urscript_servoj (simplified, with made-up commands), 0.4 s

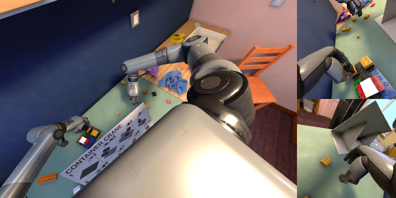R joints 50 62 -75 91 114 -73 -109, 445 -239 92, 0 0 -100, -72 69 1, 49, tips 17 14 124, 27 80 125, 6 80 125, -13 40 66. L joints 22 48 -49 101 64 -46 -25, 508 131 69, -1 0 -100, -43 90 1, 26, tips 16 -24 123, 25 -66 125, 6 -67 124, -14 -43 57. Torso joints 779. Base. Camera 100 -45 737, 38 -34 -86, -66 -75 0
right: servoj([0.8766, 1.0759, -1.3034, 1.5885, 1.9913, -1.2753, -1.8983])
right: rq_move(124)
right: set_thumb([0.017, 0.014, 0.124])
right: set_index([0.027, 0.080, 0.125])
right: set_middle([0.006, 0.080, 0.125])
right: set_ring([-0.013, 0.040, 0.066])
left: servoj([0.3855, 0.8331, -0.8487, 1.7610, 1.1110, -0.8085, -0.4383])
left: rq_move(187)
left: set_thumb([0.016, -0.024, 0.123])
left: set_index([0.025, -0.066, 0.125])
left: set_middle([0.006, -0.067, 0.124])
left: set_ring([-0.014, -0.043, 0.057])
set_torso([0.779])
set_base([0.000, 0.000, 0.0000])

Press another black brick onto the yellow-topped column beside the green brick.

right: servoj([0.8790, 1.0671, -1.3031, 1.5749, 1.9929, -1.2811, -1.9011])
right: set_index([0.026, 0.080, 0.125])
left: servoj([0.3884, 0.8068, -0.8640, 1.7089, 1.1174, -0.7896, -0.4684])
left: rq_move(226)
left: set_thumb([0.020, -0.053, 0.114])
left: set_index([0.024, -0.051, 0.120])
left: set_middle([0.006, -0.055, 0.119])
left: set_ring([-0.013, -0.042, 0.057])
set_base([0.000, 0.000, -0.0004])
